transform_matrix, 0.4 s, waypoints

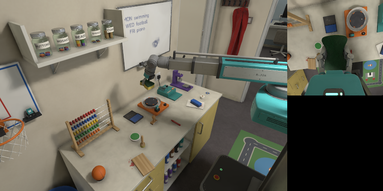R 785 272 378, 40 -5 -92, -11 -99 1, 39. Camera 60 1060 955, 58 -61 -54, -74 -67 -4
matrix: 0.911 -0.109 0.399 0.785 -0.096 -0.994 -0.052 0.272 0.402 0.009 -0.916 0.378; gripper: 0.039

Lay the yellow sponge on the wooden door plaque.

matrix: 0.913 -0.131 0.387 0.729 -0.119 -0.991 -0.056 0.349 0.391 0.005 -0.921 0.376; gripper: 0.037
